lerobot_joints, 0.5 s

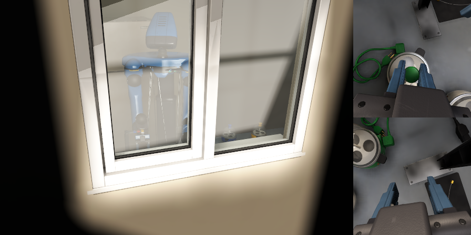R joints -19 25 106 -2 -106 3, 595 -42 150, 40 11 -91, 26 -96 0, 57. L joints 3 47 59 36 -106 -84, 682 122 140, -1 -57 -82, -100 2 0, 26. Torso joints 606. Base. Camera 2212 364 1094, -92 -11 -39, -12 99 0
{"right_j1.pos": -19.3, "right_j2.pos": 24.5, "right_j3.pos": 105.8, "right_j4.pos": -1.8, "right_j5.pos": -105.6, "right_j6.pos": 3.2, "right_grip.pos": 60, "left_j1.pos": 3.2, "left_j2.pos": 46.9, "left_j3.pos": 59.4, "left_j4.pos": 36.4, "left_j5.pos": -105.7, "left_j6.pos": -84.1, "left_grip.pos": 28, "t1.pos": 605.7, "forward.pos": 0.0, "left.pos": 0.0, "turn_left.pos": 0.0}

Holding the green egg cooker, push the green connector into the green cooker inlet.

{"right_j1.pos": -19.3, "right_j2.pos": 24.5, "right_j3.pos": 105.9, "right_j4.pos": -1.7, "right_j5.pos": -105.7, "right_j6.pos": 3.2, "right_grip.pos": 60, "left_j1.pos": 1.7, "left_j2.pos": 47.2, "left_j3.pos": 59.5, "left_j4.pos": 35.9, "left_j5.pos": -102.7, "left_j6.pos": -79.2, "left_grip.pos": 0, "t1.pos": 605.5, "forward.pos": 0.1, "left.pos": 0.0, "turn_left.pos": 0.0}
